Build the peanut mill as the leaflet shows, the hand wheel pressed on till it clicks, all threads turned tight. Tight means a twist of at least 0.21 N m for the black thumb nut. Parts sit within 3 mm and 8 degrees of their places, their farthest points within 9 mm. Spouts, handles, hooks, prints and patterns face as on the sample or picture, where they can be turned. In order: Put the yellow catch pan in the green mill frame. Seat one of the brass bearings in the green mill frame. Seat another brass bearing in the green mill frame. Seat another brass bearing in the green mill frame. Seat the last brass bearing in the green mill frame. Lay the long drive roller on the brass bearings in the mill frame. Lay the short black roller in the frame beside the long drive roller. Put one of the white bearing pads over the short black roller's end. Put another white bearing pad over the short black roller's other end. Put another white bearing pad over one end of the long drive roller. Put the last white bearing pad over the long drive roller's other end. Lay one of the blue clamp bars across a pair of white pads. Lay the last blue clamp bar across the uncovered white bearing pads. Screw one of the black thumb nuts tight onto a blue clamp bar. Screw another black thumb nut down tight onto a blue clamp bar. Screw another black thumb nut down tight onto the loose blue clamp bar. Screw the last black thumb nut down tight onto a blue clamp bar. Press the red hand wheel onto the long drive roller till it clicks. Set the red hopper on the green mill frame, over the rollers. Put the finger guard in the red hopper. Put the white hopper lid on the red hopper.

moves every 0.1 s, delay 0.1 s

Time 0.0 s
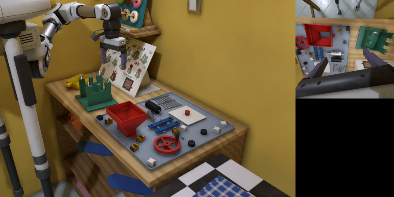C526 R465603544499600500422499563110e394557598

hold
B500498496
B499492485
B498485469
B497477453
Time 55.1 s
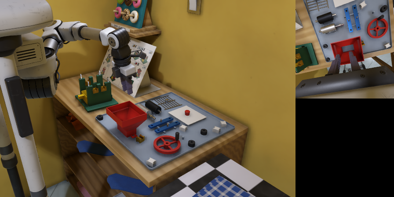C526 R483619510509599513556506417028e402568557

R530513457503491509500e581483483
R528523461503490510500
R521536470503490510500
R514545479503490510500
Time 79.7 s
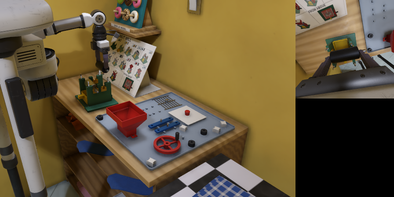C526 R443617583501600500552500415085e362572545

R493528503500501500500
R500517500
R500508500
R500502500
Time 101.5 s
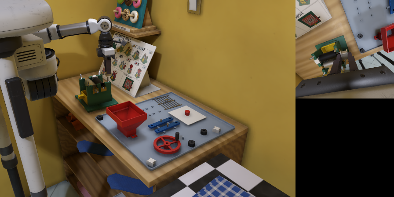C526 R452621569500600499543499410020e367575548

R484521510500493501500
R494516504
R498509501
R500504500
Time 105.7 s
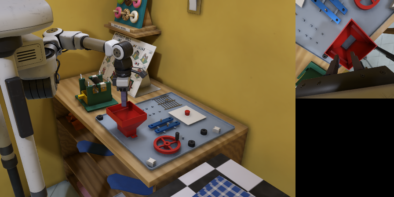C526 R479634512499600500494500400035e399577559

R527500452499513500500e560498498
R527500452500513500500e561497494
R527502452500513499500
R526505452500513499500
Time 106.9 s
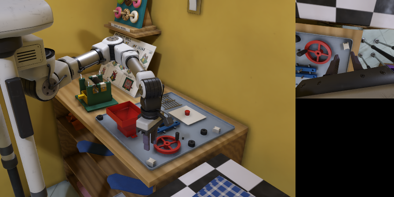C526 R505649457500600501443501418035e466581539

hold
hold
hold
hold
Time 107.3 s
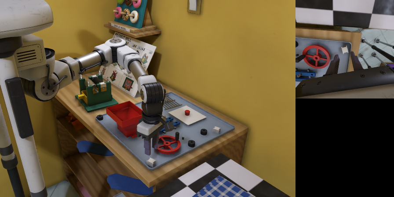C526 R505651456500600501441500419035e469582537

hold
R500509500
R500518500
R500524499
R500524500
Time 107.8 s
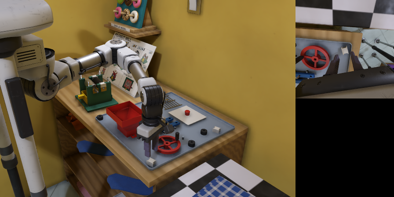C526 R505654456500600501441500419035e470584537

R500519500e501513500
R500513500
R500506500
hold
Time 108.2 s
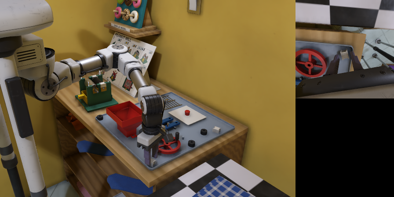C526 R505662455500600501441500419035e470589537

hold
R500500500500501500465
hold
R500500500500500500500
hold
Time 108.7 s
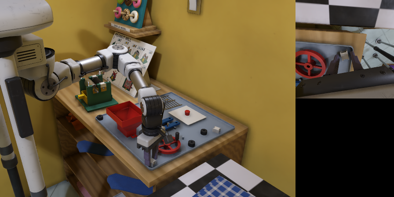C526 R505663455500600501441500420034e470589537

hold
hold
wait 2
R500491501
R500481503500499500500
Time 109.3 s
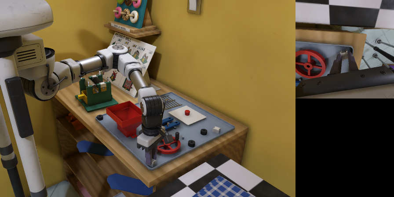C526 R505663455500600501441500419020e470589537

R498470512500497500500
R496464522500494500500
R493463535500490500500
R491465542500488500500
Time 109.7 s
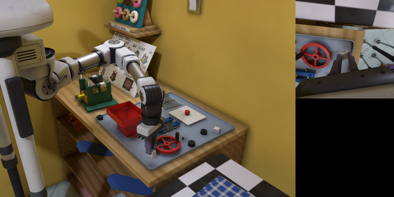C526 R505652460500600500444500417020e466583540

R490467546500487500500
R489468548500487501500
R486472549500486501500e450490520
R483476550500486501500e447493518
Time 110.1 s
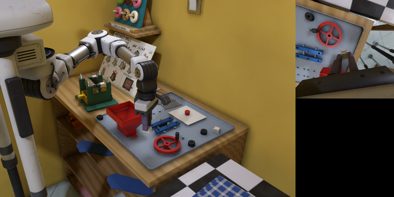C526 R501638478500600500460500408020e447576551

R480481550501486500500e446496515
R477484550501486500500e443495512
R474489550501486500500e441499509
R471494550500486500500
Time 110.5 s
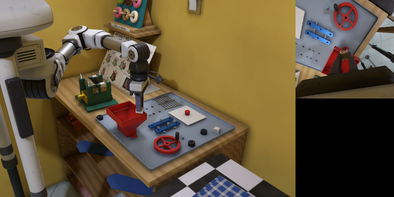C526 R493629498500600500479500402020e425574557

R469498549500486501500
R468499548500486501500
R468500548500487500500
R467500548501487500500
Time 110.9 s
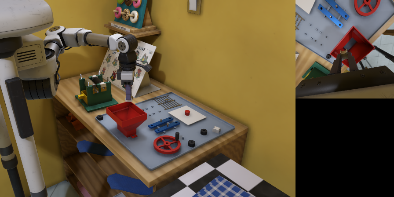C526 R480628519499600500499500400020e400575558

R466499547501486500500
R464499546500486501500
R463498545500487500500
R461498543500487500500
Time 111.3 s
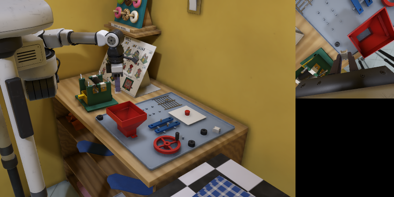C526 R466627538500600500518500402020e378577554

R460497541501486500500e460506480
R459496540501486501500
R458496539500487501500
R459497537500488500500
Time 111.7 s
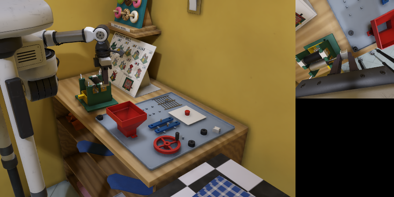C526 R450626555500600500537500407020e361579546

R467503529500490500500
R478508519500493500500
R490509509
R497506503
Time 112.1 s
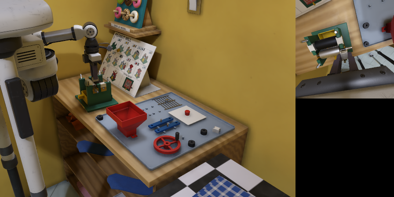C526 R437627567500600499550499413020e352581539

R500503500
hold
R501501500
hold
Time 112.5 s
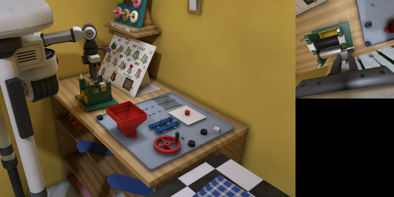C526 R436629568500600500550500413020e351582539

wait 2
R500506500501499501500
R500512500
R500514499
R500512500
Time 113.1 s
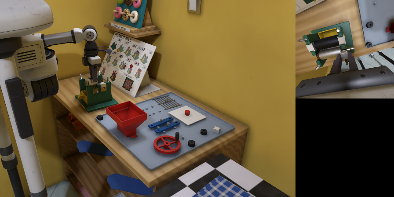C526 R436631568499600500551501414020e352582539

R500512500
R500511500
hold
R500502500
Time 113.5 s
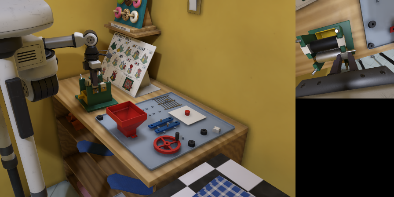C526 R436636568499600500551501414020e351585539

hold
hold
R500500500500500500512
hold
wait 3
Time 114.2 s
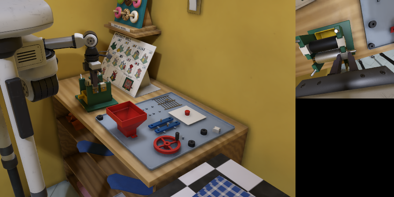C526 R436637568499600500551501414021e351585539

hold
R501494500
R503483499500501500500
R514479494500503500500
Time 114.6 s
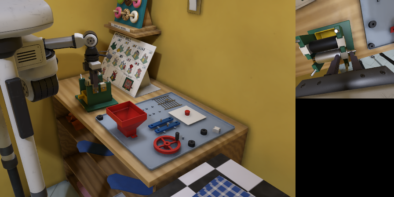C526 R436636568499600500551501414032e351585539

R531484487500507500503
R546494481500511500500
R552502479500512500500e541501527
R553507478499512500500
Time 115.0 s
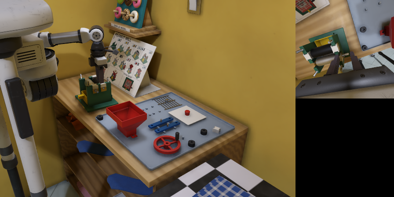C526 R447630563499600501543501410035e360580545

R553509479499512500500
R553509479500513500500
R552509479500513500500
R553508478500512499500
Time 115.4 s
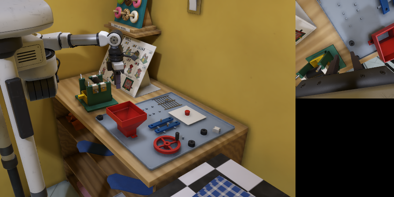C526 R469633554499600500526501404035e380581555

R553508478500512499500
R553508479500512499500
R552509479500512500500
R552509479500512500500
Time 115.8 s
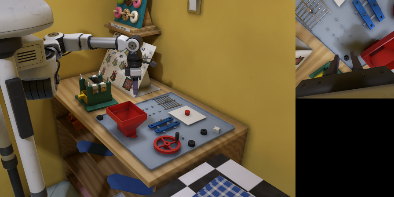C526 R490636546499600500509500400035e402582559

R553508478500512499500e555508498
R553508479500512499500
R552509479500512500500
R552509479500513500500
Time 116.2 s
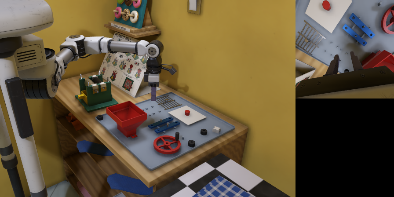C526 R512640537499600500492500400035e425584559

R552508478501513499500
R552508479501512499500
R553508479500512499500
R553509479500512499500
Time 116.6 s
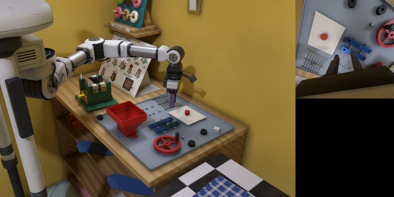C526 R533644528499600501475500403035e447586552

R553509479500512499500
R553508479500512499500
R553508479500512500500
R552508480500512500500
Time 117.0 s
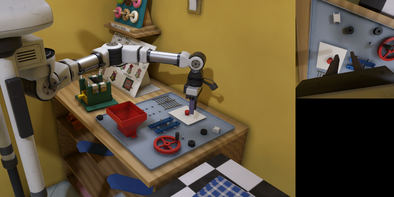C526 R555647519499600500458500409035e468588539

R549508481500512499500
R541506484501510499500
R529504489501507499500
R517502494
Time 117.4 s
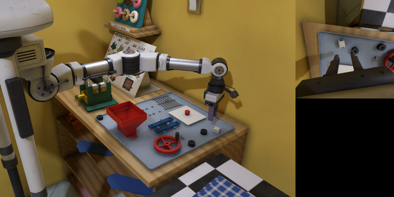C526 R574651511498600500444499417035e485590519

R507501499500501499500
hold
hold
hold
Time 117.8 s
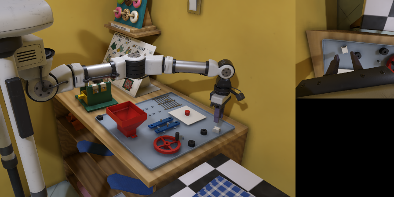C526 R578651509499600500442499419035e489591513

hold
R500509501500501500500
R500518501
R500525501500501500500
R500524500
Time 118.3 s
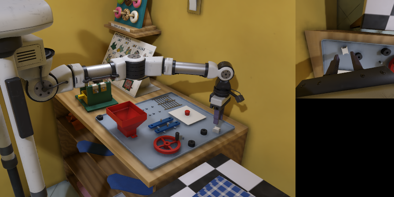C526 R578655509499600500441500419035e489592513

R500519500
R500513500
R501506500
hold
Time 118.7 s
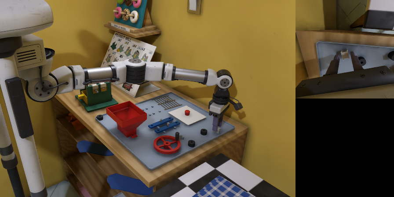C526 R578662510499600500441500420035e489596512

R500500500
R500500501500500500465
hold
R500500500
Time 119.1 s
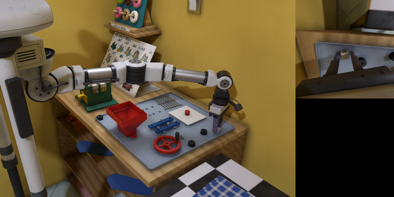C526 R579663510499600500441500420035e489596512

hold
hold
hold
hold
